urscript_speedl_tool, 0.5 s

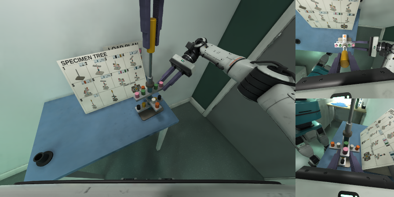R 74 351 383, -69 57 -43, -53 0 85, 36. L 10 126 342, 0 100 0, 78 0 63, 27. Base. Head 0 50. Camera 1307, 0 76 65, 100 0 0

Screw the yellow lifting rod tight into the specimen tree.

speedl(in_tool([0.000, 0.000, 0.000, 0.00, 0.00, 0.00]), a=5) # right
rq_move(202) # right
speedl(in_tool([0.000, -0.001, 0.001, 0.00, 0.00, 2.09]), a=5) # left
rq_move(225) # left
set_base([0.000, 0.000, 0.000])
set_head([0.00, 0.00])
